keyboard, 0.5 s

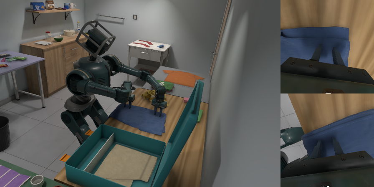R -30 847 1446, 6 99 13, 94 -1 -35, 34. L 214 849 1364, 1 100 -1, 84 -1 -54, 34. Base. Camera 1646, 4 45 89, 100 -9 0

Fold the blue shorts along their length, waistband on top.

R> f3 x6 L> f4 x6
